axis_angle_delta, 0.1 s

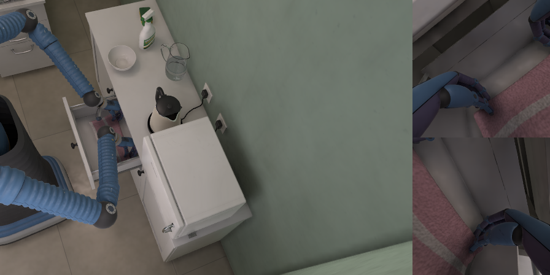R 617 -156 611, -6 -37 -93, 100 -8 -3, 16, tips 15 27 145, 23 57 142, 6 58 142, -10 55 137. L 637 71 606, 1 -18 -98, -100 8 -2, 14, tips 15 -27 144, 24 -55 142, 6 -58 142, -10 -56 137. Camera 307 -900 2775, 32 28 -91, 88 -44 17

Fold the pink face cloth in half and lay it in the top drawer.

right position: 0.2 0.0 0.3; gripper: 2.5; thumb: 0.0 -0.5 0.0; index: 0.0 0.4 0.0; middle: 0.0 0.3 0.0; ring: 0.0 0.5 0.1
left position: 0.3 -0.1 0.3; gripper: 2.4; thumb: 0.0 0.5 0.0; index: -0.1 -0.5 0.0; middle: 0.0 -0.3 0.0; ring: 0.0 -0.4 0.1
